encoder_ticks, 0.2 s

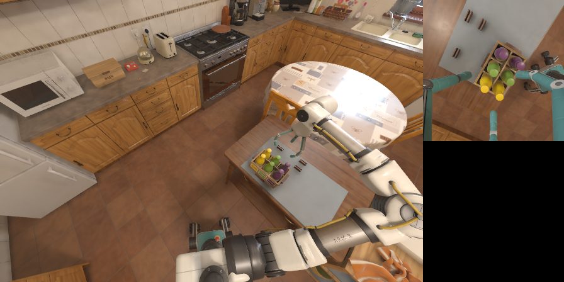R joints -2 125 18 101 127 -90 -105, 484 -481 302, -1 2 -100, -56 83 2, 101, tips 0 -56 199, 49 28 200, -50 29 200. Torso joints 269. Base. Camera 139 -19 980, 54 -6 -84, -13 -99 -1
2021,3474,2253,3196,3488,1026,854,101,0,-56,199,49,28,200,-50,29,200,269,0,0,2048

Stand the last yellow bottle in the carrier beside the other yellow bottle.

1989,3479,2260,3208,3478,1058,868,81,0,-44,199,39,23,200,-40,23,200,269,0,0,2048
